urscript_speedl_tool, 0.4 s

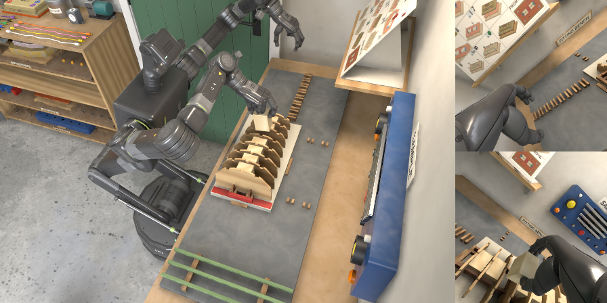R 53 854 895, 12 99 -5, 93 -13 -35, 47, tips 15 15 124, 23 77 125, 6 78 125, -10 43 56, -22 42 51. L 175 829 1246, 0 100 4, -93 -2 37, 62, tips 15 -8 124, 24 -85 126, 7 -85 126, -10 -40 66, -21 -39 59. Base. Camera 1071, -6 76 65, 100 8 0

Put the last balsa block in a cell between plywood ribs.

speedl(in_tool([-0.001, -0.001, 0.005, 0.00, 0.00, 0.01]), a=5) # right
rq_move(169) # right
set_thumb([0.000, 0.000, 0.000]) # right
set_index([0.000, 0.000, 0.000]) # right
set_middle([0.000, 0.000, 0.000]) # right
set_ring([0.000, 0.000, 0.000]) # right
set_little([0.000, 0.000, 0.000]) # right
speedl(in_tool([0.002, -0.001, -0.001, 0.00, 0.00, 0.00]), a=5) # left
rq_move(89) # left
set_thumb([0.000, 0.000, 0.000]) # left
set_index([0.000, 0.000, 0.000]) # left
set_middle([0.000, 0.000, 0.000]) # left
set_ring([0.000, 0.000, 0.000]) # left
set_little([0.000, 0.000, 0.000]) # left
set_base([0.000, 0.000, 0.000])
